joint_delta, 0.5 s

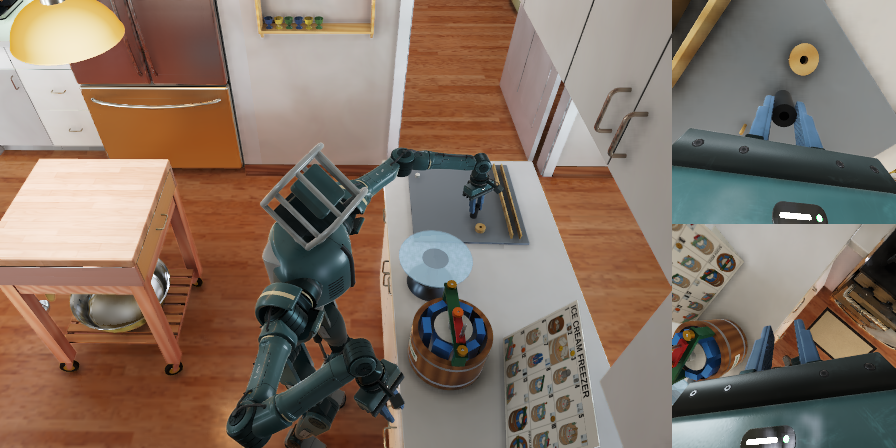R joints 128 81 -88 115 -82 103 -125, 389 -380 349, 42 0 -91, -32 -94 -15, 28. L joints 82 72 -88 50 99 -80 -63, 454 632 72, 11 -9 -99, -63 -78 0, 27. Torso joints 466. Base. Camera 442 -892 1507, -24 64 -73, 94 35 0

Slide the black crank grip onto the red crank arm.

L568547541741446418706496 B500500500
